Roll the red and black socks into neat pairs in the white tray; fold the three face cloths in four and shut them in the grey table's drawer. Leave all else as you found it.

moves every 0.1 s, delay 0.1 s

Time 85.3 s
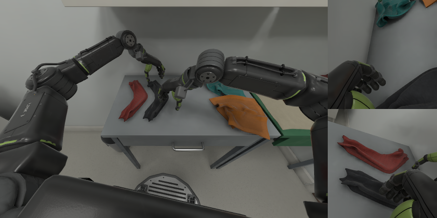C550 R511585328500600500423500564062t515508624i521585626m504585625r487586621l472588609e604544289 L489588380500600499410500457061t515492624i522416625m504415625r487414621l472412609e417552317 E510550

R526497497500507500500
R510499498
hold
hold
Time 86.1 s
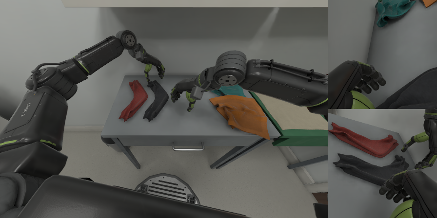C550 R520585328500600500429500570062t515508624i521585626m504585625r487586621l472588609e609545285 L489588380502600500410502457061t515492624i522416625m504415625r487414621l472412609e415553317 E510550

L499504494504501493500
L500504494503500493500
L501504495503500493500
L500504496502500495500
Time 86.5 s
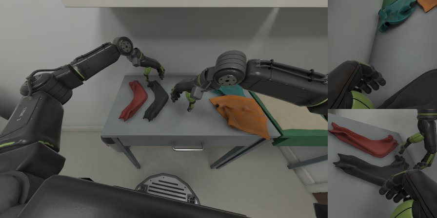C550 R520584328500600500429500570062t515508624i521585626m504585625r487586621l472588609e609545285 L490590378511599505410512458061t515492624i522416625m504415625r487414621l472412609e410557314 E510550

L500505497501500497500e494503496
L500505498501500498500
L501506498
L501508499
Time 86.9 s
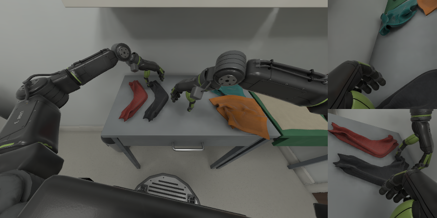C550 R520585328500600500429500570062t515508624i521585626m504585625r487586621l472588609e609545285 L490593377516599507411517458061t515492624i522416625m504415625r487414621l472412609e408559312 E510550

L500509500
L500508501
L500506501
L501504501
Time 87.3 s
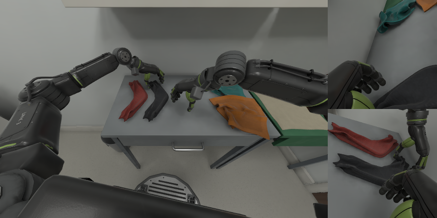C550 R520585328500600500429500570062t515508624i521585626m504585625r487586621l472588609e609545285 L490597378516599507411517458061t515492624i522416625m504415625r487414621l472412609e408561312 E510550

L500501503
L500499504
L500499505
L499499507
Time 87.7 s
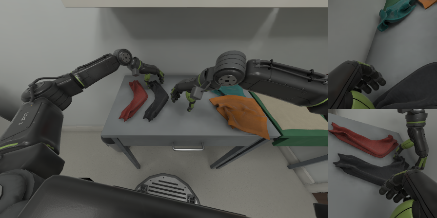C550 R520585328500600500429500570062t515508624i521585626m504585625r487586621l472588609e609545285 L490598379516599507411517458061t515492624i522416625m504415625r487414621l472412609e410561313 E510550

L498499509
L499499509
L499499509
L499498510
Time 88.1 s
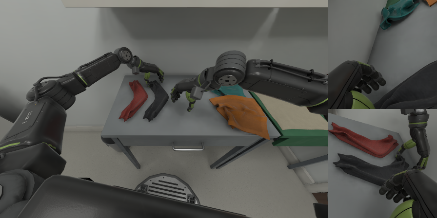C550 R520585328500600500429500570062t515508624i521585626m504585625r487586621l472588609e609545285 L489598383516599507411517458061t515492624i522416625m504415625r487414621l472412609e412562314 E510550

L499498510
L499498509
L499499509
L500499509
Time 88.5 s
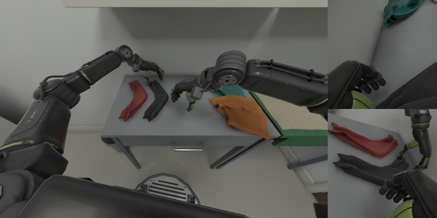C550 R520585328500600500429500570062t515508624i521585626m504585625r487586621l472588609e609545285 L489598388516599507411517458061t515492624i522416625m504415625r487414621l472412609e416562316 E510550

L500499509
L500498509
L501498509
L500499508
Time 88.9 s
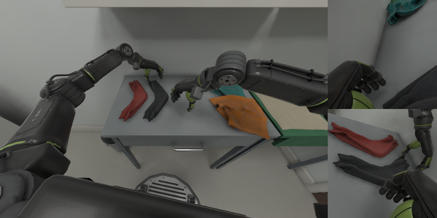C550 R520585328500600500429500570062t515508624i521585626m504585625r487586621l472588609e609545285 L489598392516599507411517458061t515492624i522416625m504415625r487414621l472412609e420561318 E510550

L500499506
L499498504
L500497501
L500495499
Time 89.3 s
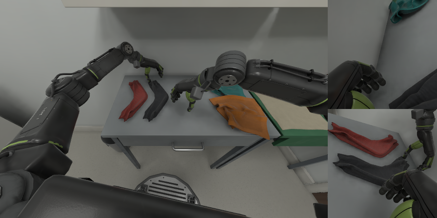C550 R520585328500600500429500570062t515508624i521585626m504585625r487586621l472588609e609545285 L488598395516599507411517458061t515492624i522416625m504415625r487414621l472412609e422561319 E510550

L500492498
L499489498
L500487498
L500485498e500492501
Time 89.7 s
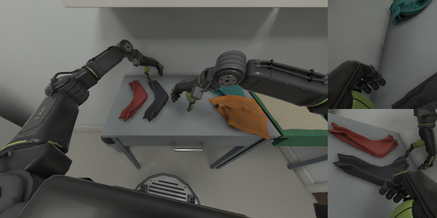C550 R520585328500600500429500570062t515508624i521585626m504585625r487586621l472588609e609545285 L488594395516599507411517458061t515492624i522416625m504415625r487414621l472412609e422559319 E510550

L500483497e498489500
L499484497
L499489497
hold
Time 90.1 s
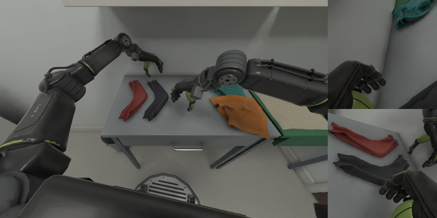C550 R520584328500600500429500570062t515508624i521585626m504585625r487586621l472588609e609544285 L488588394516599507411517458061t515492624i522416625m504415625r487414621l472412609e421555319 E510550

hold
hold
L501499495500500501500t500497500i499502500m500501500r500504500l500505500
L501499491499500503500t500492500i499504500m500502500r500507500l500507500
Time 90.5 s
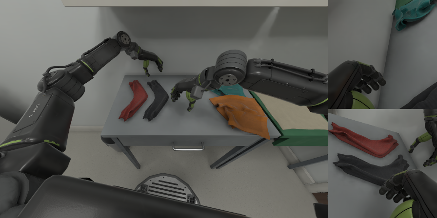C550 R520584328500600500429500570062t515508624i521585626m504585625r487586621l472588609e609544285 L488588393515599507411517458061t515491624i521416625m504415625r487415621l473413609e420555319 E510550

L500499489498500504500t500494500i500505500m500505500r500505500l500504500
L500500489498500504500t500490500i500511500m500511500r500505500l500504500
L500500490499500503500t500498500i500502500m500501500r500504500l500503500
L501500491499500503500t500492500i500504500m500501500r500505500l500505500
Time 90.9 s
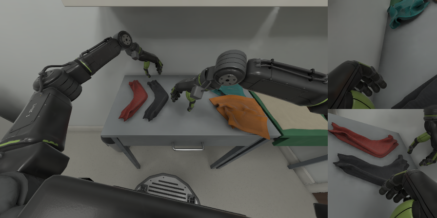C550 R520584328500600500429500570062t515508624i521585626m504585625r487586621l472588609e609544285 L488588389510599505410511458043t515482624i521425625m504423625r487422621l472420609e418554318 E510550

L501501491498500503500t500497500i500505500m500505500r500505500l500508500
L501501491498500503500t500491500i500511500m500512500r500510500l500509500
L500501492499500503500t500497500i500507500m500512500r500505500l500504500
L500501493499500503500t500492500i500505500m500506500r500505500l500505500
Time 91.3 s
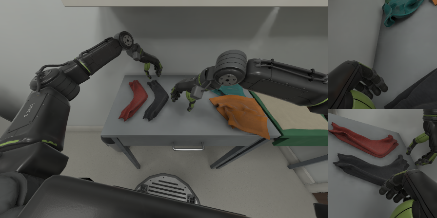C550 R520584328500600500429500570062t515508624i521585626m504585625r487586621l472588609e609544285 L488589386505600502410505457028t515476624i521432625m504432626r487431622l472429609e417554318 E510550

L500502493t500497500i500505500m500506500r500505500l500505500
L501502493499500502500t500497500m500506500l500505500
L500503494499500502500t500496500i500505500r500505500l500505500
L501502495499500502500i500504500m500504500r500505500l500504500
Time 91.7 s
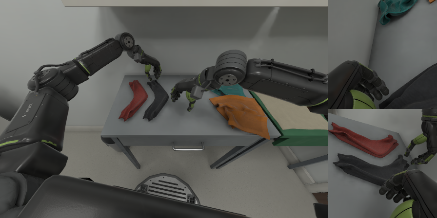C550 R520584328500600500429500570062t515508624i521585626m504585625r487586621l472588609e609544285 L488590383502600501410502457019t515472624i521437625m504438626r487436622l472434610e417553317 E510550

L500503496t500496500
L500502496i500501500l500502500
L500503497500500501500t500495499i500503499m500502499
L500503498t500498500i500501500m500501500
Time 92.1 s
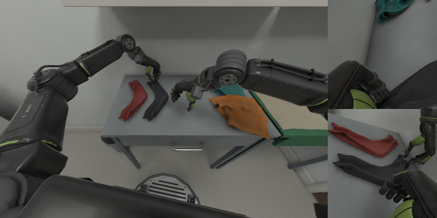C550 R520584328500600500429500570062t515508624i521585626m504585625r487586621l472588609e609544285 L488592382500600500410501457012t515467624i521440625m504440626r487440622l472438609e416554317 E510550

L501504499t500495498i500503499m500502499
L500504499t501490497i500505499m500503499
L500505499t499500500i500499500m500499500
L500506499
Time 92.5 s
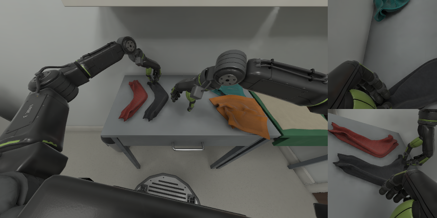C550 R520584328500600500429500570062t515508624i521585626m504585625r487586621l472588609e609544285 L488595382500600500410500457002t516460622i521444624m504443625r487440622l472438609e416555317 E510550

L500507499t499506502
L500507499
L500505499
L501503499
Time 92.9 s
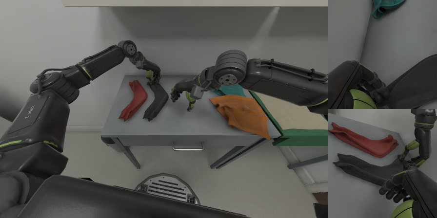C550 R520584328500600500429500570062t515508624i521585626m504585625r487586621l472588609e609544285 L488598382500600500410500457010t515466624i521440625m504440625r487440622l472438609e416557317 E510550

Lt500501500
L500499499t500503500i500498500m500497500r500498500l500498500
hold
Lt500505500i500495500m500495500r500495500l500495500
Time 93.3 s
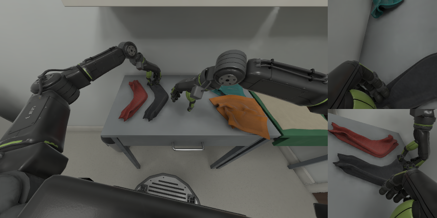C550 R520584328500600500429500570062t515508624i521585626m504585625r487586621l472588609e609544285 L488598382500600500410500457015t515468624i521439625m504438625r487438622l472436610e416557317 E510550

L500499500
hold
hold
L500499499t500503500i500497500m500497500r500497500l500497500
hold
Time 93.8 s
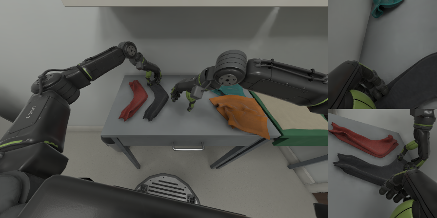C550 R520584328500600500429500570062t515508624i521585626m504585625r487586621l472588609e609544285 L487598382500600500410500457022t515472624i521435625m504434625r487434622l472432610e416557317 E510550

L499499500
hold
Lt500505500i500496500m500496500r500496500l500496500
hold
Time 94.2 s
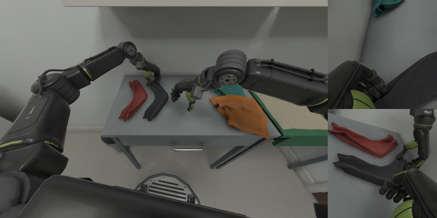C550 R520584328500600500429500570062t515508624i521585626m504585625r487586621l472588609e609544285 L487598383500600500410500457028t515474624i521432625m504432625r487431622l472429610e416557317 E510550

Lt500506500i500494500m500494500r500494500l500494500
L499499500t500505500i500495500l501495500
Lt500506500i500494500m500494500r500494500l501494500
L499499500
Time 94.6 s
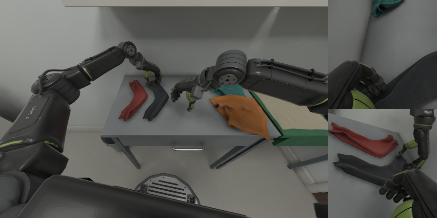C550 R520584328500600500429500570062t515508624i521585626m504585625r487586621l472588609e609544285 L487599383500600500410500457041t514481624i521425625m504425625r487425622l473422610e416557317 E510550

Lt501505500i500496500m500495500r500495500l500496500
L499498499
L499498499
hold
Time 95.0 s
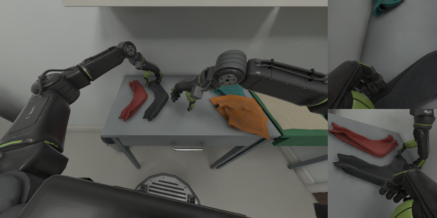C550 R520584328500600500429500570062t515508624i521585626m504585625r487586621l472588609e609544285 L486598383500600500410500457050t515486624i521421625m504420625r487420622l473419610e416557317 E510550

Li500499500m500499500r500499500l500499500
hold
L499499499
L499497499
L499495499
L499492499
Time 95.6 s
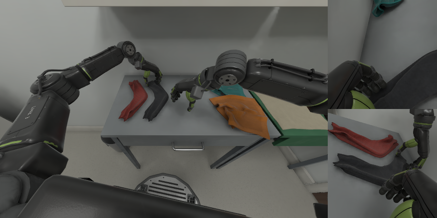C550 R520584328500600500429500570062t515508624i521585626m504585625r487586621l472588609e609544285 L486598383500600500410500457051t515486624i521420625m504420625r487419622l473418610e416557317 E510550

L499489498e499493500
L499486498e500491501
L499485498e500493500
L500485497e500495500
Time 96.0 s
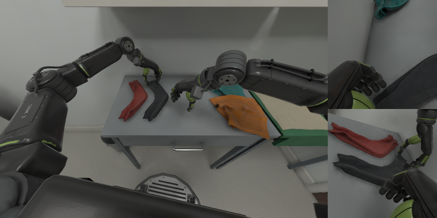C550 R520585328500600500429500570062t515508624i521585626m504585625r487586621l472588609e609545285 L485593383500600500410500457051t515486624i521420625m504420625r487419622l473418610e415554317 E510550

L500485497e499492500
L499491498e501495501
hold
hold
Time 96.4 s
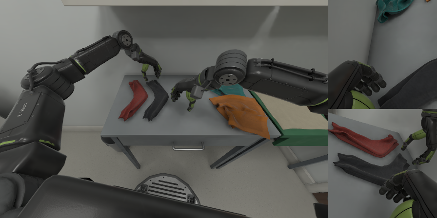C550 R520584328500600500429500570062t515508624i521585626m504585625r487586621l472588609e609544285 L485589382500600500410500457051t515486624i521420625m504420625r487419622l473418610e415552317 E510550

hold
hold
hold
L487499496501500498500
L473499493502499495500
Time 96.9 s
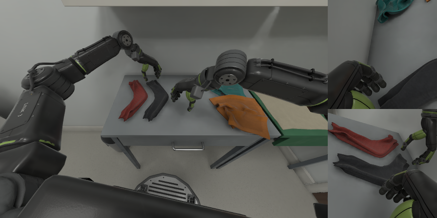C550 R520584328500600500429500570062t515508624i521585626m504585625r487586621l472588609e609544285 L485589382500600500409500458051t515486624i521420625m504420625r487419622l473418610e413552316 E510550

L467500493503499494500
L469500494503499495500
L472501495502499496500
R501499500 L475501495501499496500
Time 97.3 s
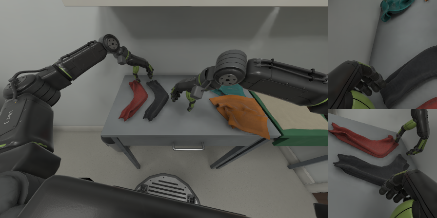C550 R520584328500600500429500570062t515508624i521585626m504585625r487586621l472588609e609544285 L472589380508600505411509456051t515486624i521420625m504420625r487419622l473418610e401556308 E510550

L478502496501499496500
L480502497502499496500
L484502497
L488502497501500498500
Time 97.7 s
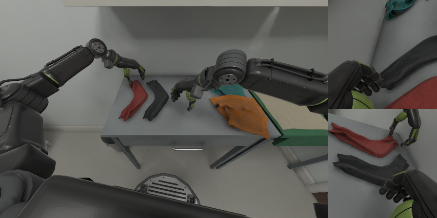C550 R520584328500600500429500570062t515508624i521585626m504585625r487586621l472588609e609544285 L462591379514599507412515455051t515486624i521420625m504420625r487419622l473418610e395558303 E510550

L491503498
L495504498
L498505499
L499506500
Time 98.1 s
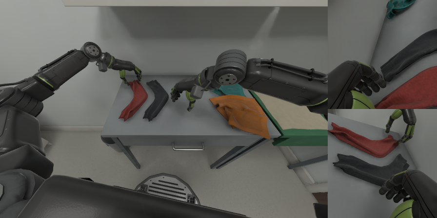C550 R520584328500600500429500570062t515508624i521585626m504585625r487586621l472588609e609544285 L459593378515599507412517455051t515486624i521420625m504420625r487419622l473418610e393559301 E510550

L500508501
L501509501e501502500
L500508502e501501500
L500505503e502501501
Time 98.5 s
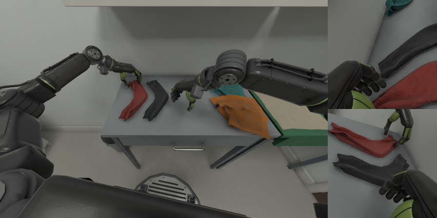C550 R520584328500600500429500570062t515508624i521585626m504585625r487586621l472588609e609545285 L459597379515599507412517455051t515486624i521420625m504420625r487419622l473418610e394560301 E510550

L500502504e503501502
L500499505
L500499506
L500498507
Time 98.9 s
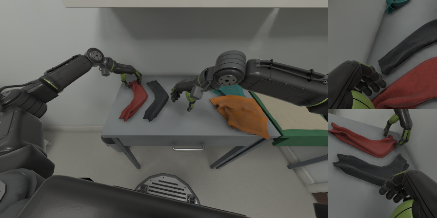C550 R520585328500600500429500570062t515508624i521585626m504585625r487586621l472588609e609545285 L458599382515599507412517455051t515486624i521420625m504420625r487419622l473418610e395561303 E510550

L500498509
L500498510
L500498510
L499498510
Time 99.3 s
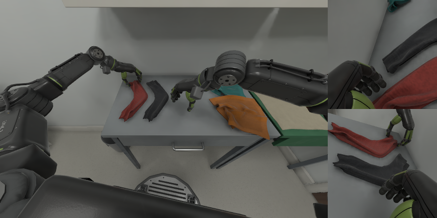C550 R520585328500600500429500570062t515508624i521585626m504585625r487586621l472588609e609545285 L458598386515599507412517455051t515486624i521420625m504420625r487419622l473418610e399561306 E510550

L500499509
L500499509
L500499509
L500498509
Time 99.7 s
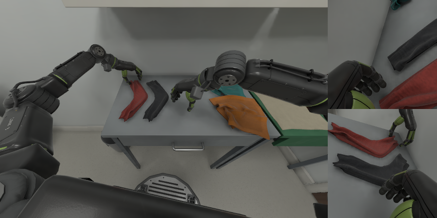C550 R520585328500600500429500570062t515508624i521585626m504585625r487586621l472588609e609545285 L457598390515599507412517455051t515486624i521420625m504420625r487419622l473418610e403561309 E510550

L501498510
L501498510
L501499509501500500500
L501499507
